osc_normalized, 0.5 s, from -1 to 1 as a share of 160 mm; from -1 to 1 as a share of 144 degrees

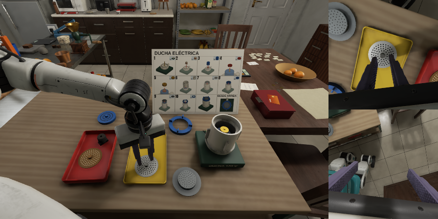R 301 -322 403, 0 0 -100, 0 -100 0, 128. L 365 223 49, 0 0 -100, -78 63 0, 30. Base. Head 27 41. Camera 145 38 509, 67 34 -66, 45 -89 0

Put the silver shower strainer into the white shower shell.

[0.000, 0.000, 0.000, 0.000, 0.000, 0.000, -1.00, -0.001, -0.016, -0.116, 0.000, 0.000, 0.000, 0.53, 0.000, 0.000, 0.000, 0.000, 0.000]
